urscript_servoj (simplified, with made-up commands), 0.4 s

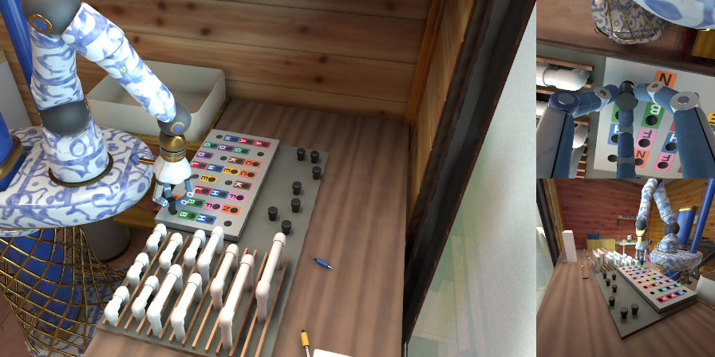R joints 61 25 52 142 -35 37 -34, 294 -67 87, -16 1 -99, 57 82 -9, 19, tips 0 -16 145, 16 9 145, -15 9 145. Torso joints 549. Base. Camera 540 -947 920, 0 76 -65, 100 0 1
servoj([1.0688, 0.4281, 0.9030, 2.4835, -0.6184, 0.6443, -0.5999])
rq_move(221)
set_thumb([0.000, -0.016, 0.145])
set_index([0.016, 0.009, 0.145])
set_middle([-0.015, 0.009, 0.145])
set_torso([0.549])
set_base([0.000, 0.000, 0.0000])

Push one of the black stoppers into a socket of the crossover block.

servoj([1.0282, 0.4572, 0.8518, 2.4952, -0.6735, 0.5903, -0.5559])
rq_move(215)
set_thumb([0.000, 0.013, 0.126])
set_index([-0.019, -0.012, 0.115])
set_middle([0.019, -0.012, 0.116])
